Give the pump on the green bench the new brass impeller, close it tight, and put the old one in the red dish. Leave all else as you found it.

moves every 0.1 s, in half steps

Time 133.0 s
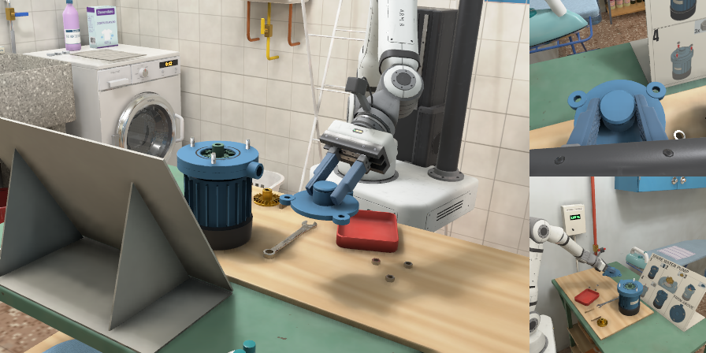C521 R523586452443557441428499569037e564493559

R501608503
R501606503
R501592503
R502572504
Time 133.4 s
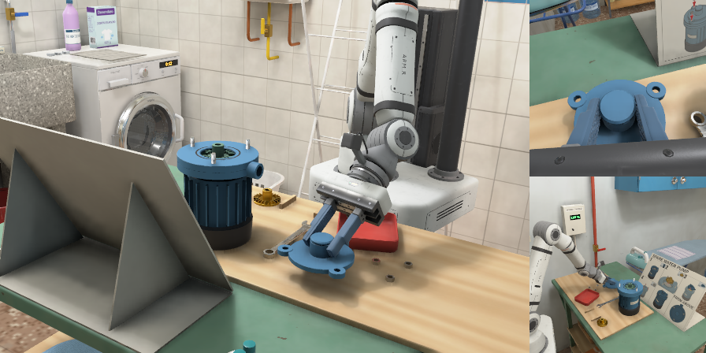C521 R523607452443557441428499569037e562500544

R501548503
R501532503
hold
R501502503
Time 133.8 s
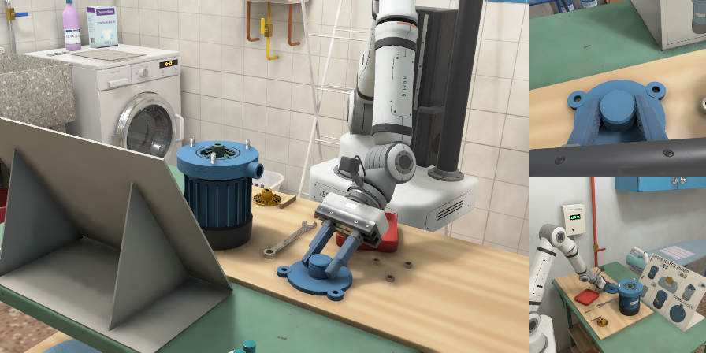C521 R523615453443557441428500569037e562504539

hold
hold
R500502500500500500515
hold
hold
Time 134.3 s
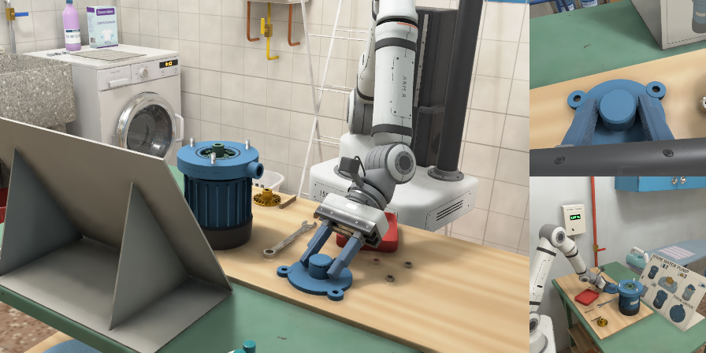C521 R523615453443557441428500569045e562504538

hold
hold
hold
R500488500
R502468501
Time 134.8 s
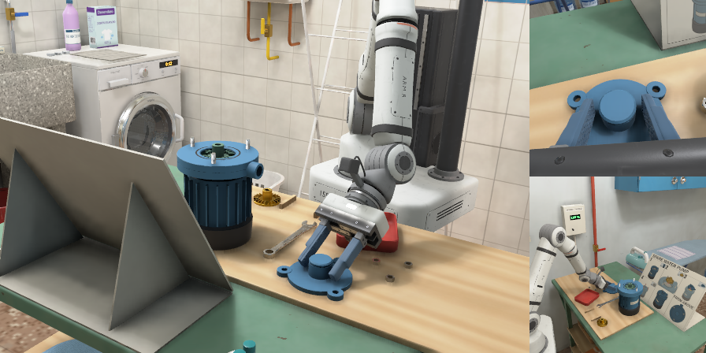C521 R523615453443557441428500569052e562504539

R502442501
R500422500
R500404500501500498500
R500394500
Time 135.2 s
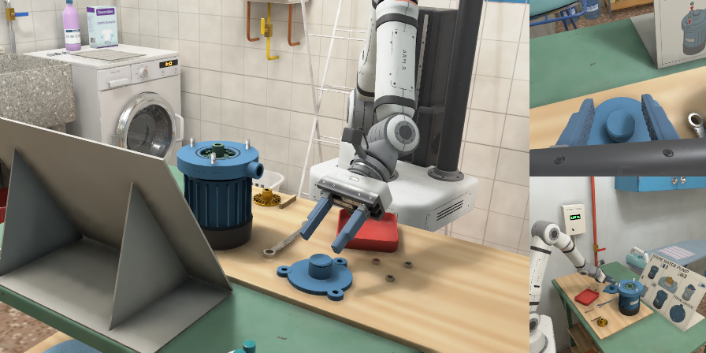C521 R523600453443557441428500569052e563497549

R498390503
R491390506501502498500
R476394518501506498500
R461404534500508500500
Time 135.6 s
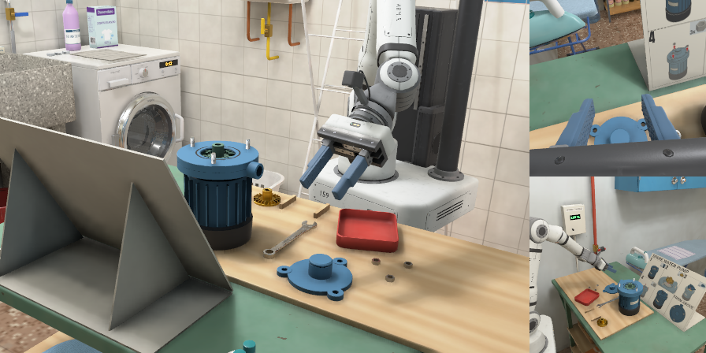C521 R521578454443558442429500570052e564491564

R443422551502512501500
R430442562503518499500
R419462569501522498500
R414478575500522500500
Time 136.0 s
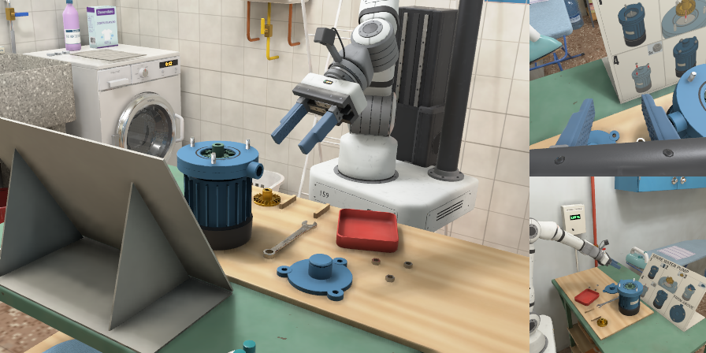C521 R507566466437559449437500578052e563487576

R412488579500522500500
R413494577501524498500
R414498575501524498500
R417500575502524501500
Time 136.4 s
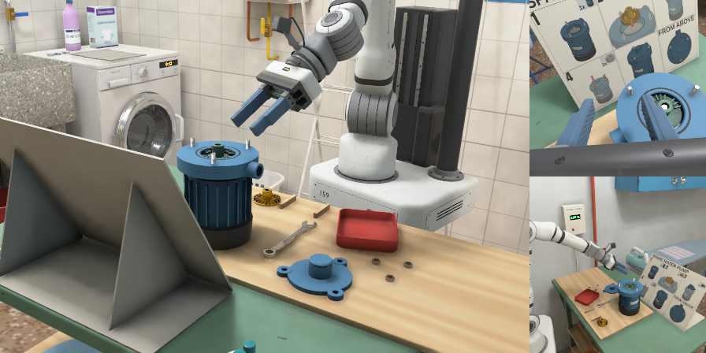C521 R490564481431560459450500586052e562486582

R432506563502520501500
R454518541503514499500
R477520521
R492512509500502500500
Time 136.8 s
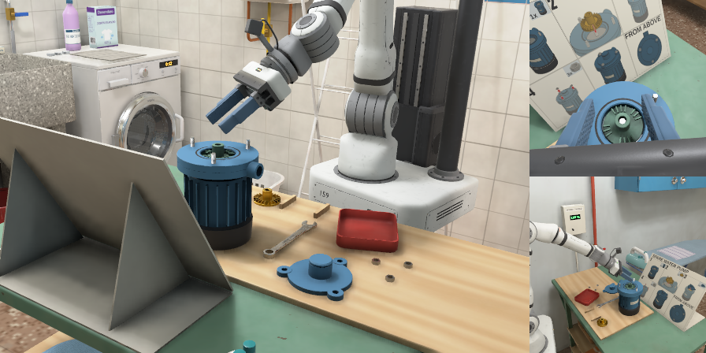C521 R479567490427560467458499591052e560486582

hold
hold
hold
R498516499500500500484
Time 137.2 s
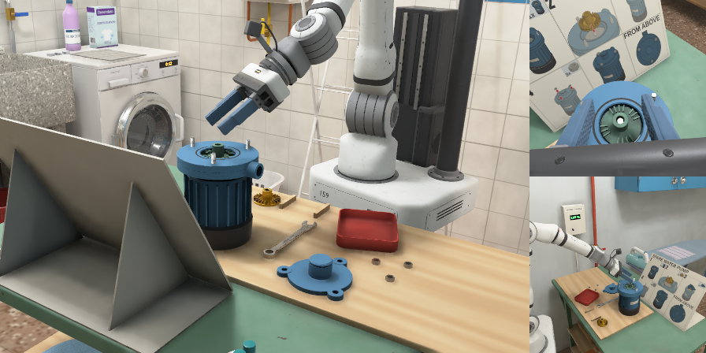C521 R479567491427560467459500591052e560486582

R500530500
R500538500
R500534500
R500530500
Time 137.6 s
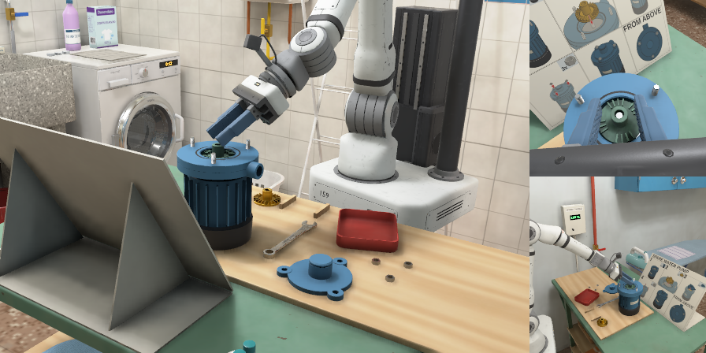C521 R479573491427560467459500591036e558487579

R500526500
R500514500
hold
R500500500
hold
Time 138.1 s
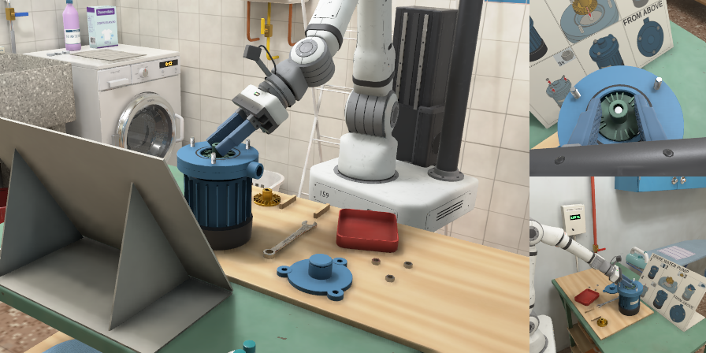C521 R479577491427560467458500591036e557488577

hold
R500500500500502500464
hold
hold
hold
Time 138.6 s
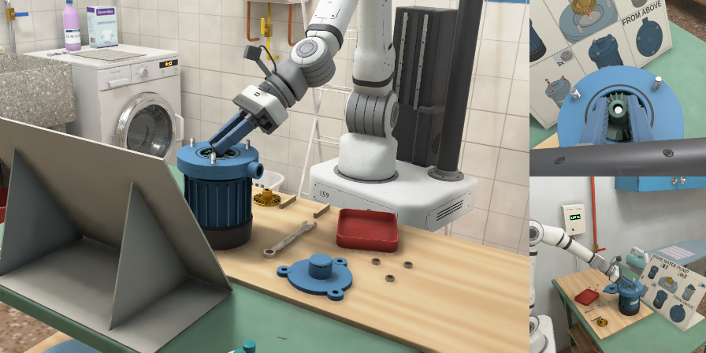C521 R479577491427560468459500591021e557488577

hold
hold
R500492500
R500480500
R500466500
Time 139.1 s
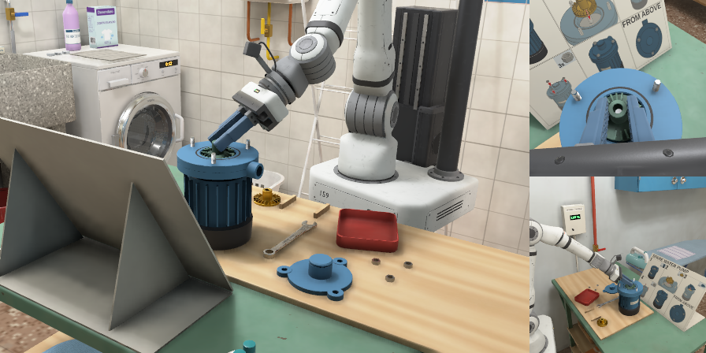C521 R479575491427560468459500591020e558488577

R502460501
R500448500500502500500
R500428500500506500500
R516418501500506500500
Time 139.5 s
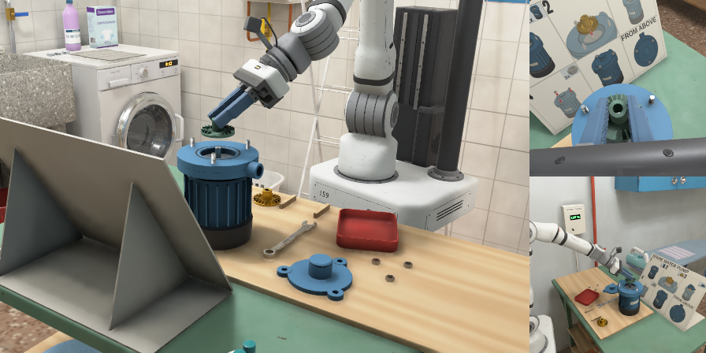C521 R479563491426560469462500592020e560486582

R548426503500502500500
R579456504500496500500
R600494504500492500500
R609524502500488500500
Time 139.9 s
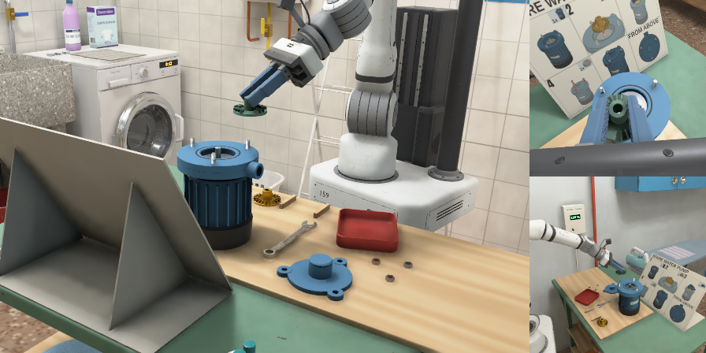C521 R495557492427560467459500591020e566485591

R612540502500486500500
R610546503500486500500
R610550503500486500500
R609552502500484500500
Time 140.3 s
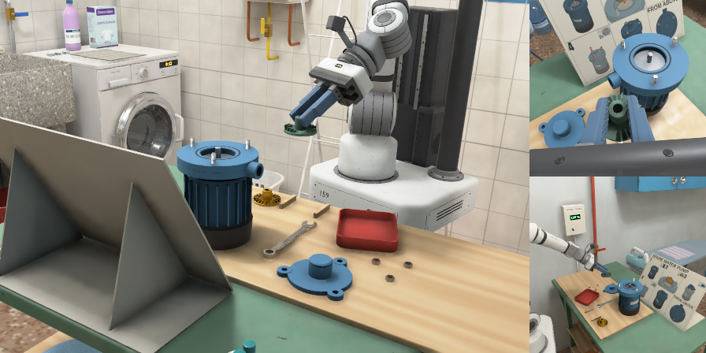C521 R518565492430560460450500587020e568485596

R607554501500484500500
R604560502501484498500
R603566501501482498500
R594574502501484498500
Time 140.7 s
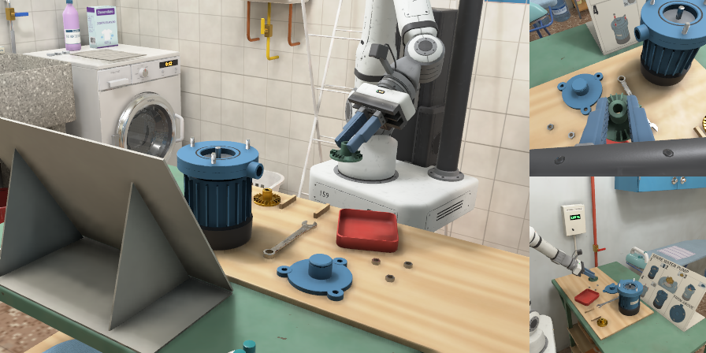C521 R538577493435560452440499580020e568485594

R583584502500486500500
R561596502
R533608500500498500500
R511600502501504498500
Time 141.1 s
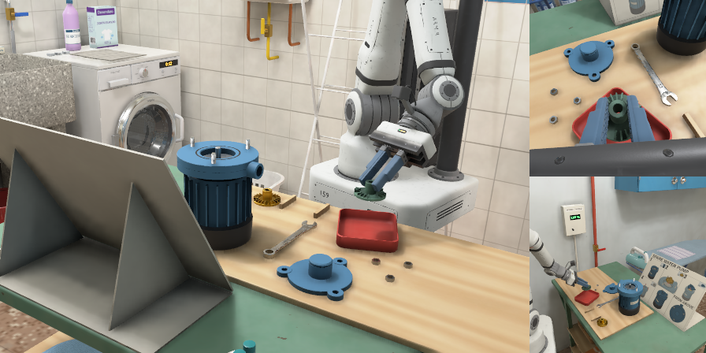C521 R549597493437559450437499578020e572487579

R502578501501508498500
R501548503
R501522503
hold
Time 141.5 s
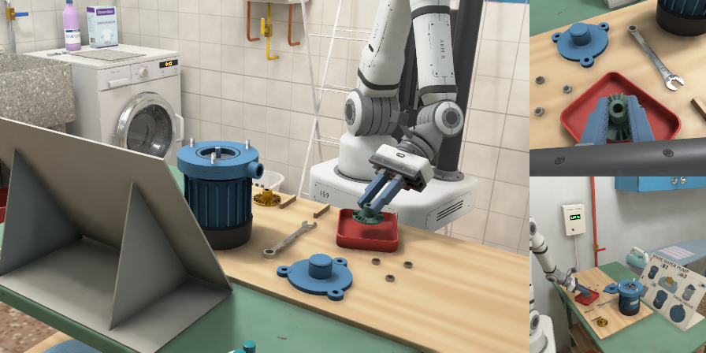C521 R549606494436560452440499580020e576490567

hold
hold
R500518500
R500536500
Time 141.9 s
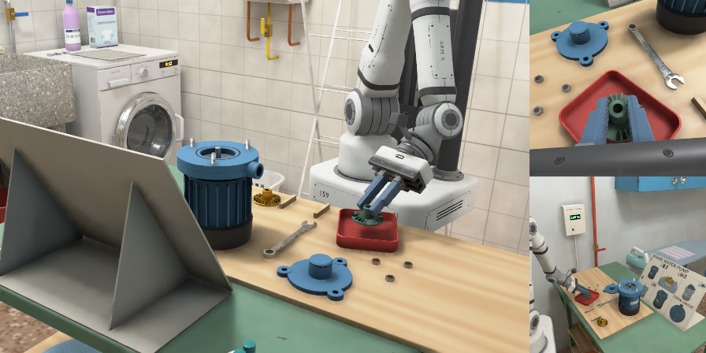C521 R549608494436560452440500580020e576490566

R500542500
R500532500
R502516501
R500506500
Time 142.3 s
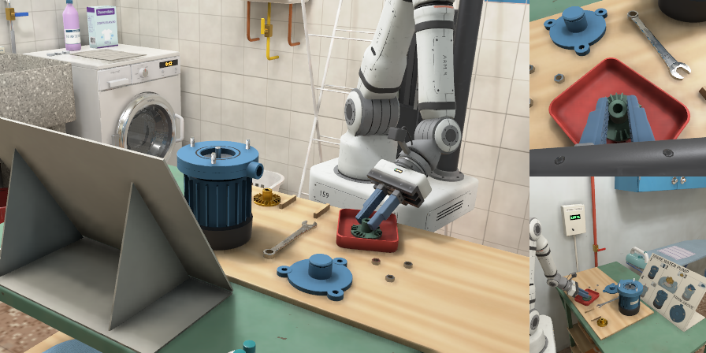C521 R549614493436560452440499580020e578493558

hold
hold
hold
R500500500500502500520
hold
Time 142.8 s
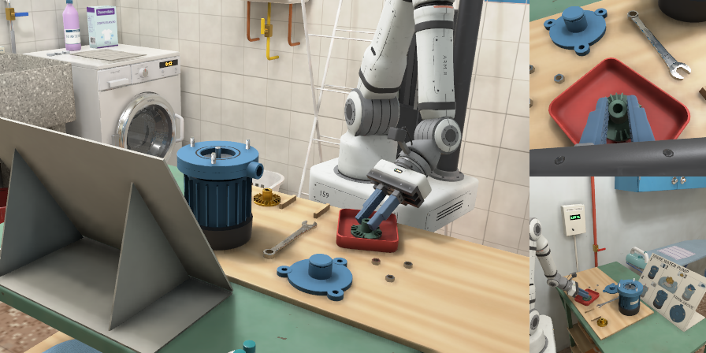C521 R549614493436560452440499580020e578493558

hold
hold
hold
hold
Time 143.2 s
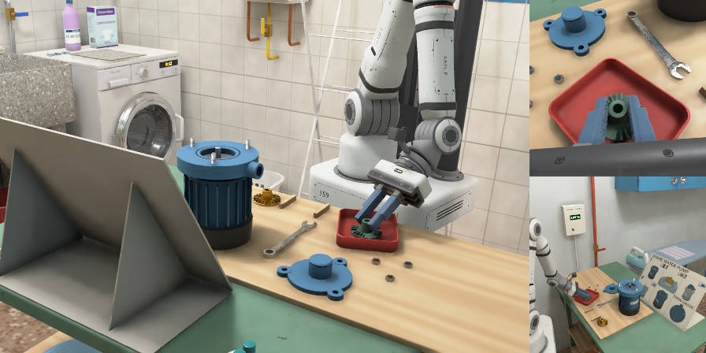C521 R549614493436560453441500580027e578493558

hold
hold
hold
hold
R500488500
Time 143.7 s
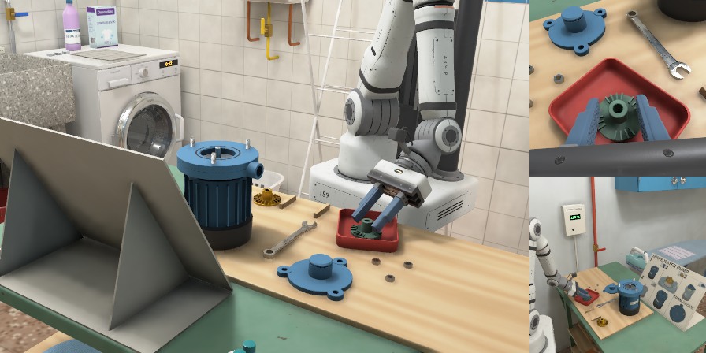C521 R549614493436560453441499580040e578493558

R500468500
R487456513500508500500
R461458534500522500500
R435472555500536500500
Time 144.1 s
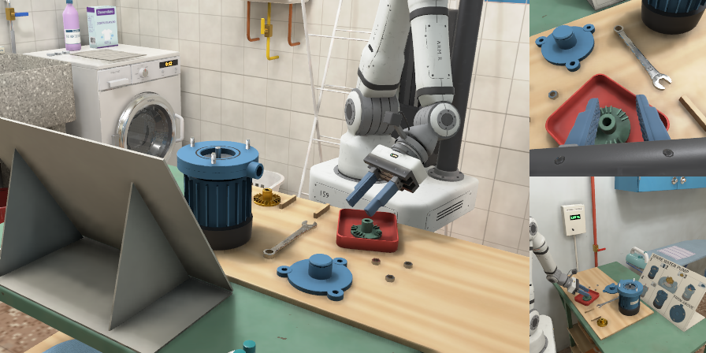C521 R544606498432560459448500586040e575490566

R418484570500544500500
R411492578500548500500
R408494581500550500500
R408496581500552500500
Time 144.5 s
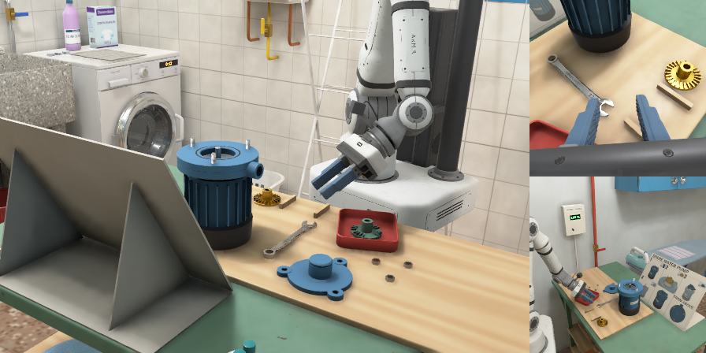C521 R526604513422561483479500598040e570489570

R410496582500554500500
R411498580502554501500
R414498580502554501500
R428502570500548500500
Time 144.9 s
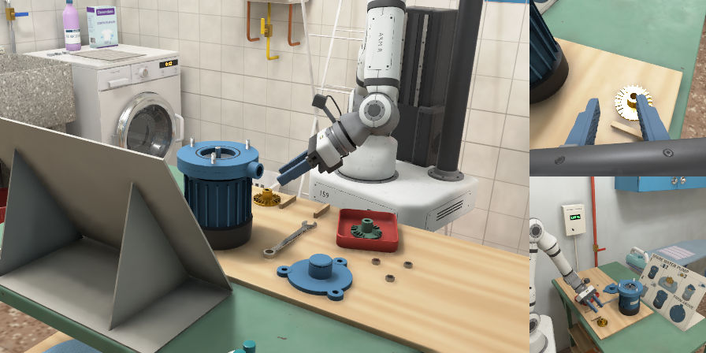C521 R508604528422561512516500599040e564489570

R447504551500540500500
R469506532500528500500
R486504514502514501500
hold
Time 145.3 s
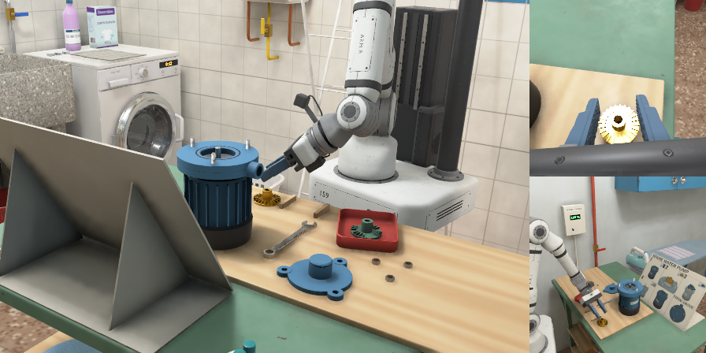C521 R502605534425561525531500595040e560490567

hold
hold
R499516497
R499530497
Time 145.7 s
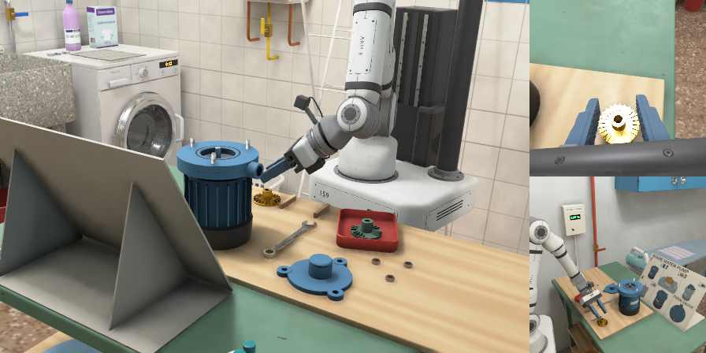C521 R502607534425561525531500595040e559490566

R498538496
R499532497
R500528500
R500526500
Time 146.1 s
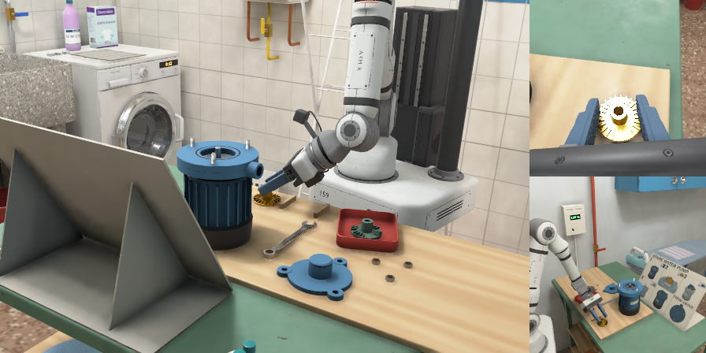C521 R502613533425561525531500595040e557493558

R500516500
hold
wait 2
R500500500
R500500500500500500460
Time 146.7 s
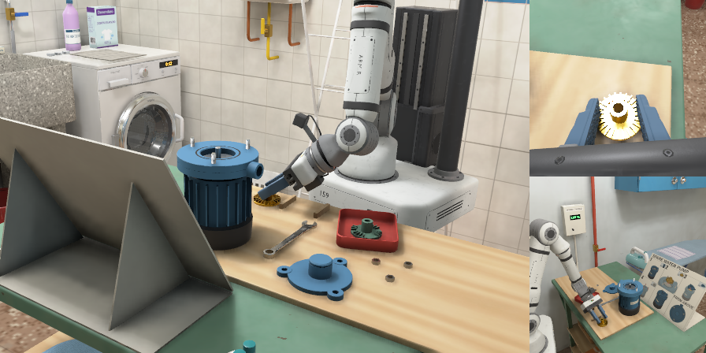C521 R502615533425561525531500595040e557494556

hold
hold
hold
hold
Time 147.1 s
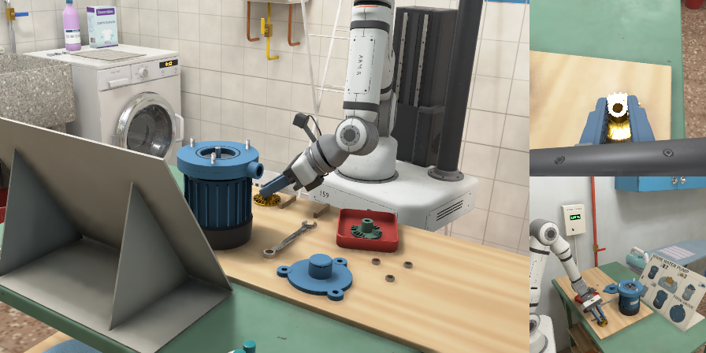C521 R502615533425561525531499595021e557494556

hold
R500486500500498500500
R498462499500492500500
R499432497500486500500
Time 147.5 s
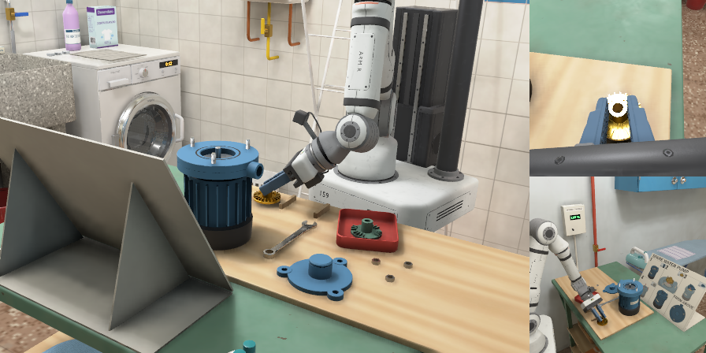C521 R502612533424561523529499596020e558493560

R499408497500480500500
R501394496500478500500
R499390497500478500500
R497388493499478502500
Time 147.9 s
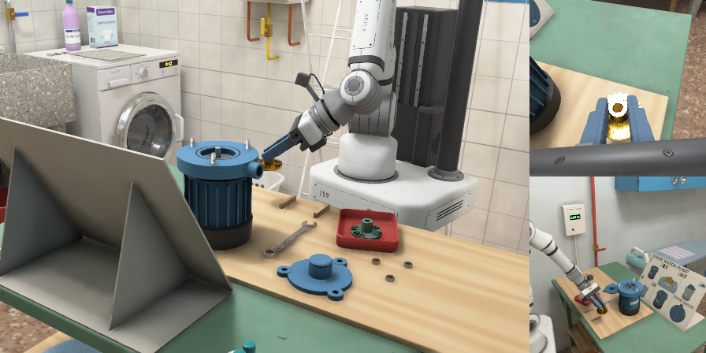C521 R502592532422561512515499599020e565486584

R495388489499478502500
R488392478500476500500
R481398463500476500500
R468410443500474500500
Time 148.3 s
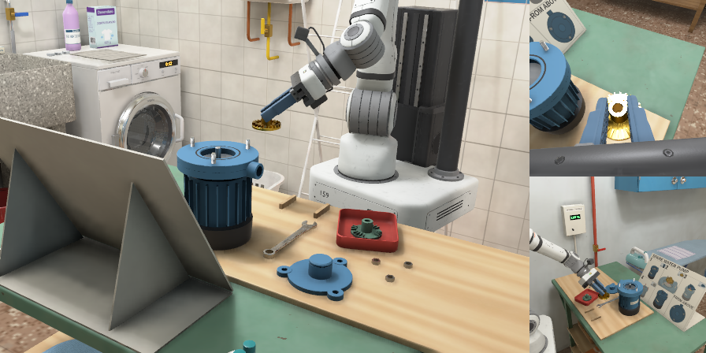C521 R500570528421562499499500600020e570485604

R459428425499474502500
R450454412499472502500
R444478403499472502500
R442492399500472500500
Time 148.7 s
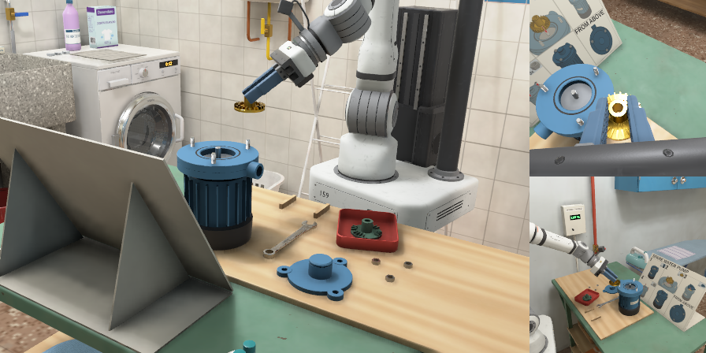C521 R490559512423561484480500598020e569485599

R442502399500474500500
R450514409499474502500
R459534428499476502500
R476546453499480502500
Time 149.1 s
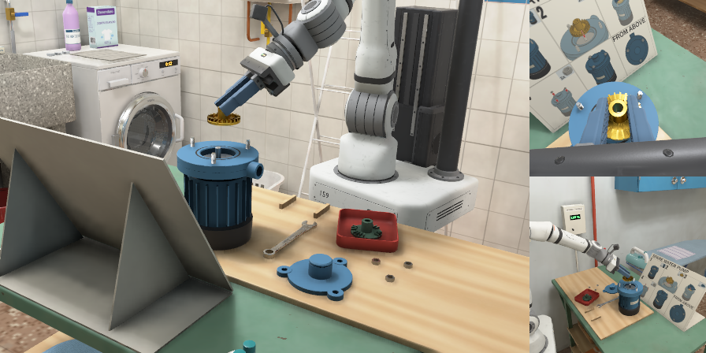C521 R480562494426561471463500593020e562486585

R489550476
R501540496
hold
R502506501
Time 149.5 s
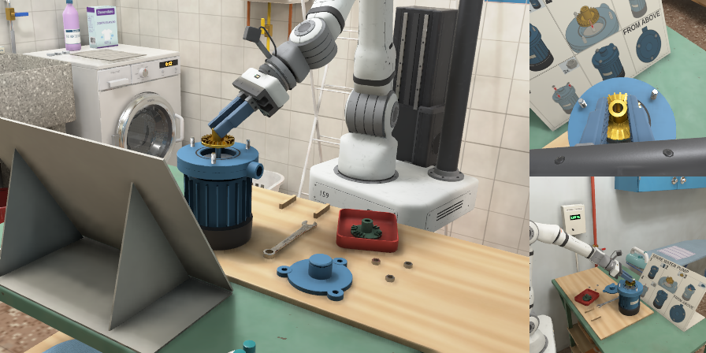C521 R479570491427561468459500591020e559487581

hold
hold
R499506502
R499512502
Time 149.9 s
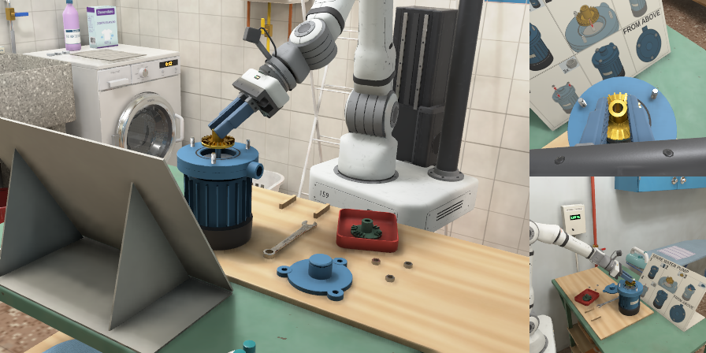C521 R479570491428561468459500591020e559487580

R499516502
R502516501
R502516501
R500520500
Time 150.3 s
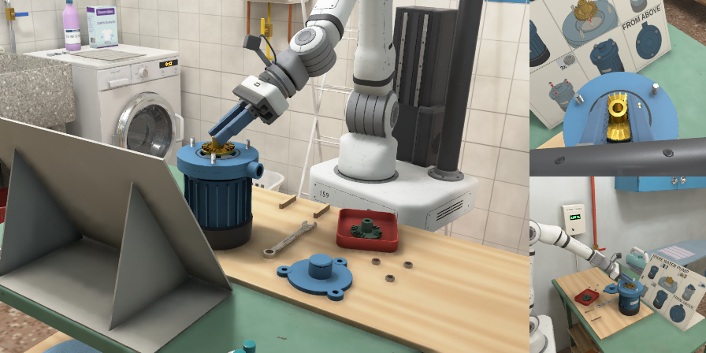C521 R479574491427561468459500591020e558487579

R500522500
R500520500
R500512500
hold
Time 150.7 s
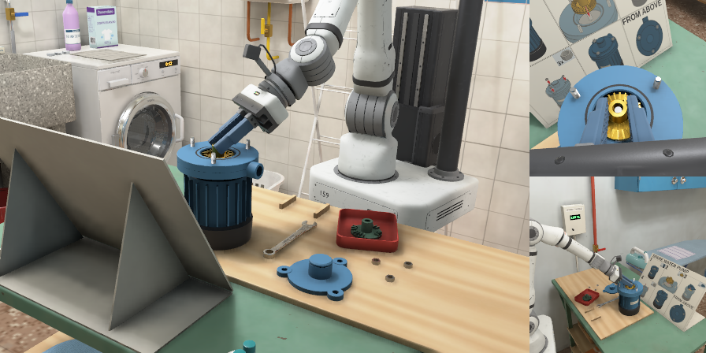C521 R479577491427561468459500591020e557488577

R500504500501500498500
hold
hold
hold
R500506500501500498532
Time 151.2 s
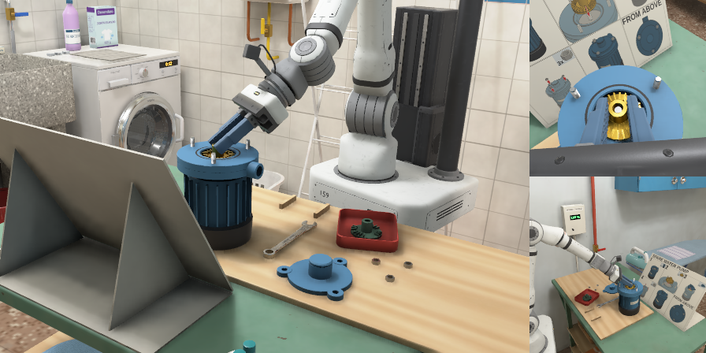C521 R479577491427561468459500591020e557488577

hold
hold
R500500500
hold
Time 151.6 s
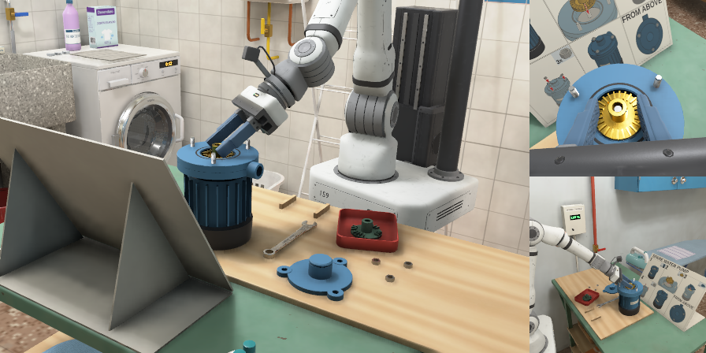C521 R479578491428561468459500591043e557488576

hold
hold
hold
hold
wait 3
